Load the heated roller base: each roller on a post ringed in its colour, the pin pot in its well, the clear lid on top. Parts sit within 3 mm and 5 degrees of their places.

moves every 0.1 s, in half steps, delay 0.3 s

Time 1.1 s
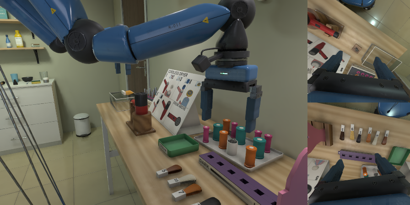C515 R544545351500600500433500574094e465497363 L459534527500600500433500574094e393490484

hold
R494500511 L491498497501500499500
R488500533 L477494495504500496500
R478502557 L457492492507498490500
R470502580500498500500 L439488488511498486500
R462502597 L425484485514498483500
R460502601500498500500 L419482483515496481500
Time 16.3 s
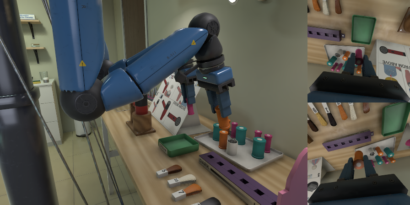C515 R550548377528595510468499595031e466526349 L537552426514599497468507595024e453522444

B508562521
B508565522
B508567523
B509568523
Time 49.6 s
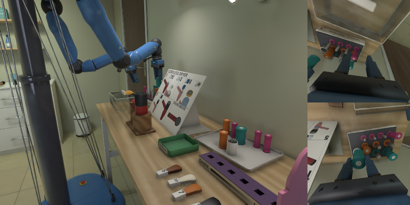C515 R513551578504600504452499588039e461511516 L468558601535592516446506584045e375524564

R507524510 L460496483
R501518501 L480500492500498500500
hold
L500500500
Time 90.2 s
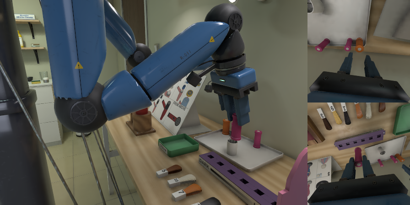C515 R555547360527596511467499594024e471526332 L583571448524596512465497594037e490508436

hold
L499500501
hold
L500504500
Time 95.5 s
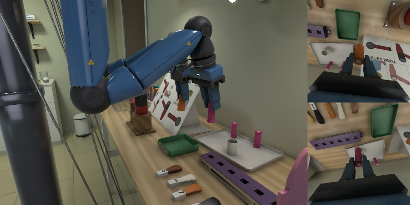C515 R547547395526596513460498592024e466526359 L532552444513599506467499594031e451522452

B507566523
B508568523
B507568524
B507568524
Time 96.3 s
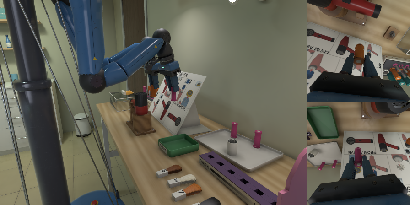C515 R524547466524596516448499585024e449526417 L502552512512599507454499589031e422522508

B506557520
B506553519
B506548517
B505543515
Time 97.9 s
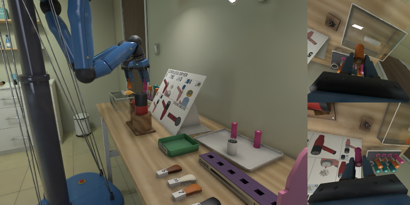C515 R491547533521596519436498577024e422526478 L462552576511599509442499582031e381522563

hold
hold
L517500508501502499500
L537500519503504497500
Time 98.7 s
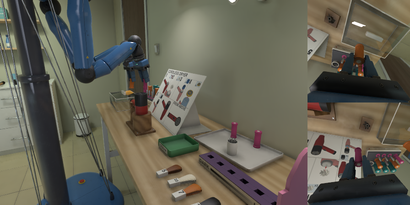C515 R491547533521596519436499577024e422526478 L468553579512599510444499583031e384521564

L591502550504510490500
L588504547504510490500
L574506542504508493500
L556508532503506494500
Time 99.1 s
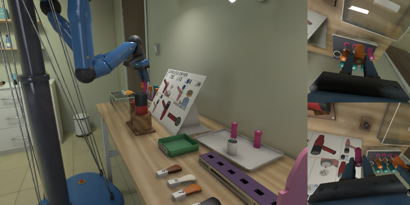C515 R491547533521596519436499577024e422526478 L487554589519598511450500587031e397514568

L533512518501504496500
L513516507
L501512501501500499500
hold
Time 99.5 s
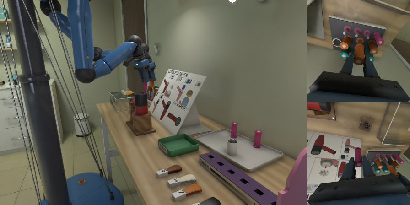C515 R491547533521596519436499577024e422526478 L502556597524596512455500589031e409505573

hold
hold
L499506501
L499512501
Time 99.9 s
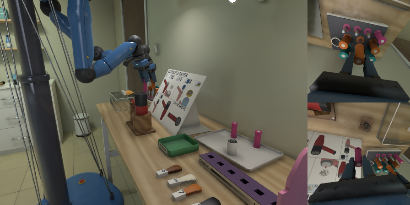C515 R491547533521596519436499577024e422526478 L503558598525596513455500589031e410504573

L499518501
L499522499
L499532499
L500540500
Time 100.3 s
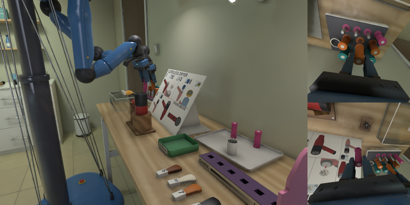C515 R491547533521596519436499577024e422526478 L503560598524596513455500589031e410505573

L500540500
L500534500
L500524500
L499512499
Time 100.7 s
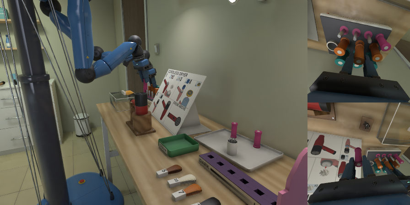C515 R491547533521596519436499577024e422526478 L503566598524596513455500589031e410504573

L499504499
hold
hold
L500500500500500500510
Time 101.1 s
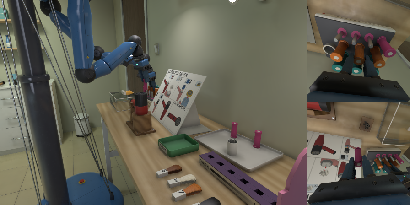C515 R491547533521596519436499577024e422526478 L503572598525596513455500589031e411504573

L500500500500500500506
hold
hold
hold
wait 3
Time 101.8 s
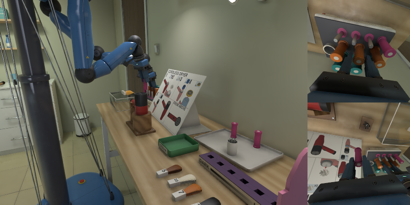C515 R491547533521596519436499577024e422526478 L503572598525596513455500589037e411504573

L500480500
L497462500
L484450499
L469446500499498499500
L445454499500494494500
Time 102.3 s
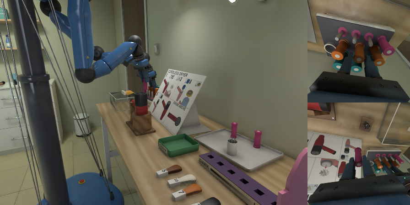C515 R491547533521596519436499577024e422526478 L503569598525596513455500589037e411504573

R500500503 L421466498501492493500
R502502518500502500500 L405480500500492492500
R506504540500506500500 L402492503500492492500
R514508566499510499500 L402500503499490493500
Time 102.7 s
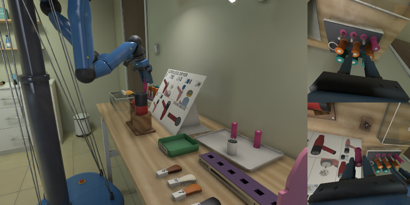C515 R491547533521596519436498577024e422526478 L493559598527595513453501588037e403510572

R518512587499512499500 L402502500499490493500
R520516597500514500500 L402502500500492492500
R520516600500514500500 L402502500500492492500
R518514602500514500500 L408500500500490492500
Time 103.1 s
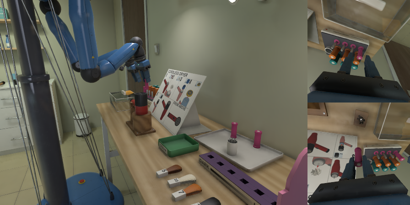C515 R493549545523596517441500580024e427526482 L472557598533593515447505585037e381521568

R518514599500514500500 L418500501500492494500
R517514583500512500500 L438500501500496497500
R513516563501510501500 L462500499
R510520538 L482502499
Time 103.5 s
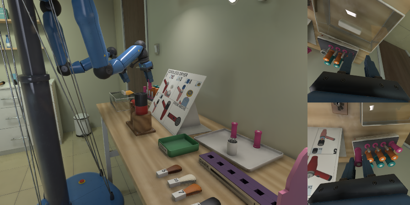C515 R498553567524596514450500587024e438524497 L451557598538591517442509581037e359526563

R506520514
R501512501
hold
hold
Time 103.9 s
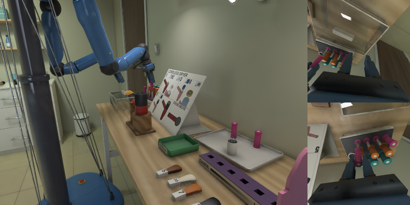C515 R500557579524596512455500589024e443521507 L444557598538591517441509581037e350526559

hold
R500506500
R500512500
R499518499
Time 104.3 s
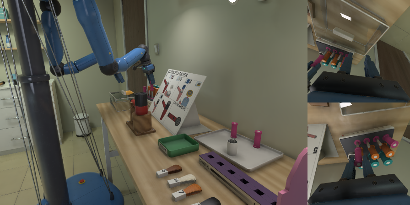C515 R500558579524596513455500589024e443521507 L444557598538591518441509581037e350526559

R499524499
R499532499
R500540500
R500540500
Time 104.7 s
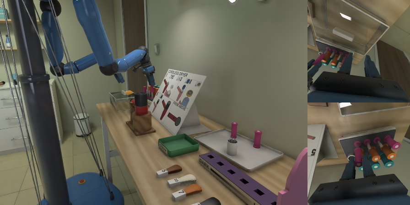C515 R500561579524596512455500589024e443521507 L444557598538591518441509581037e350526559

R500534500
R499524499
R499514499
hold
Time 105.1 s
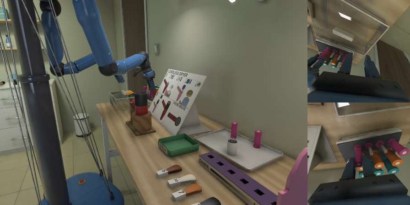C515 R500570579524596512455500589024e442522506 L444557598538591518441509581037e350526559

R500500500
hold
hold
R500500500500500500510
R500500500500500500506
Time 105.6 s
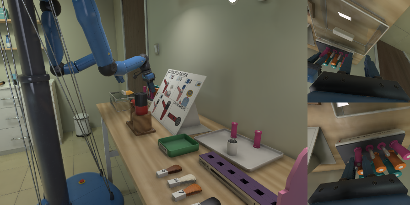C515 R500572579524596513455500589024e442522505 L444557598538591518441509581037e350526559

hold
hold
L500498500
hold
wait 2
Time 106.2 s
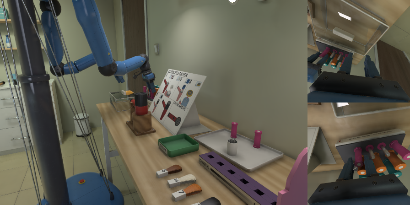C515 R500573579524596512455500589031e442522505 L444557598538591518441509581037e350526559

R499482499
R494462497
R479446496500496500500
R463434495501492501500
R445432491503486503500
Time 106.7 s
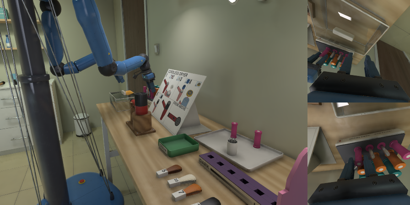C515 R500571579524596513455500589030e442522505 L444557598538591518441509581037e350526559

R432438487504482504500
R428448488504482504500
R431460488503484503500
R448474491503488503500
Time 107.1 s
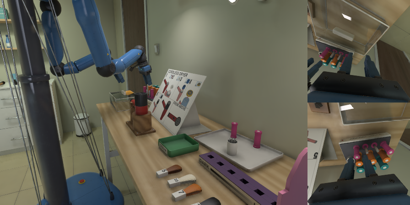C515 R492557578523596515450498586030e439523503 L444557598538591518441509581037e350526559

R466486495
R483494497
hold
hold
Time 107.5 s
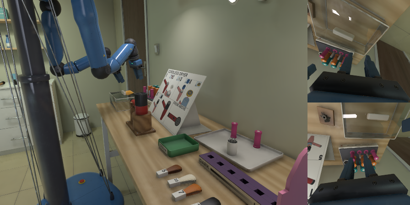C515 R478548575519596521440494580030e435524498 L444557598538591518441509581037e350526559

hold
B500498499
B499493497
B498487496
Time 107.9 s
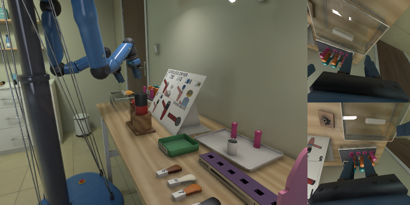C515 R476547575518596521440494579030e434525497 L444557598538591518441509581037e350526559

B497482494
B497478491
B496473489
B495468488
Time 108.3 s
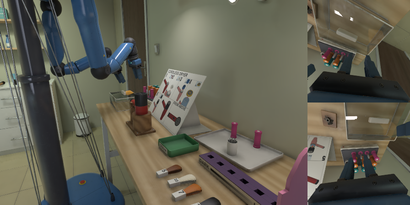C515 R479547571519596521440494580030e436524494 L446557595539591517442509581037e352526557

B494464487
B494461486
B494458484
B493454482
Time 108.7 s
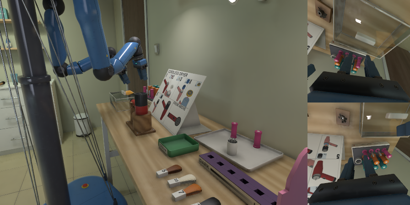C515 R488547557519596520443494582030e442524482 L457557581539591516445509583037e361526548

B492451481
B492448481
B492447480
B491445479
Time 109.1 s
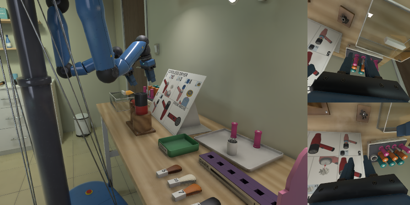C515 R502547534520596519448494585030e451524463 L472557560540591514450509586037e373526533

B491444479
B491443479
B491443478
B491444478
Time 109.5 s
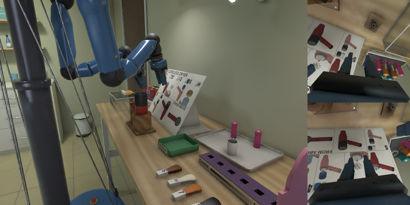C515 R517547505521596518453494588030e462524439 L489557533541591511455509589037e388526513

B491445479
B491445480
B492447480
B492449480
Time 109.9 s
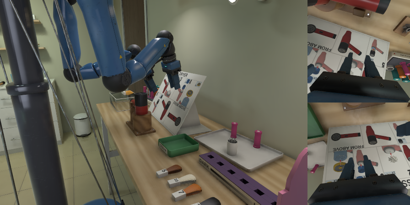C515 R531547474523596517459494591030e471525411 L504557504541591509461509592037e403526490

B492452481
B493455483
B494458484
B494461486
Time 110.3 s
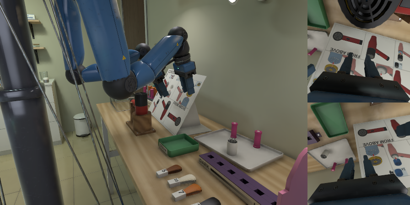C515 R541547445524596515465494593030e478524385 L517557476542591506467509594037e415526468

B495466487
B496470488
B496474490
B497479493
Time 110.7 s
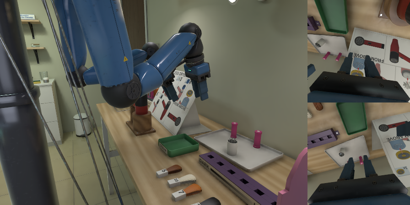C515 R548547422524596514469494595030e482525364 L526557454542591504471509595037e423526450

B498484494
B498489495
B499494498
hold
